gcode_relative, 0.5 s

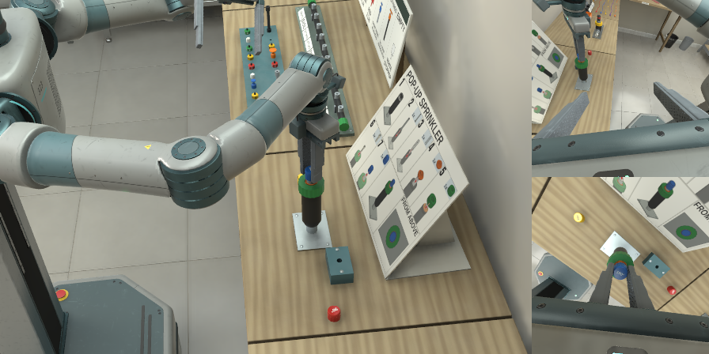R 683 -185 188, 0 0 -100, 52 -86 0, 26. L 536 94 351, -11 -81 -58, -95 -9 31, 128. Camera 522 -1356 1258, 4 74 -67, 99 -10 -5

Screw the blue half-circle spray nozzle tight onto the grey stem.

T1 G91 G1 X-0.2 Y0.1 Z-0.3 A-0.1 B0.0 C-56.4 S18.0
T2 G91 G1 X0.0 Y-0.1 Z0.0
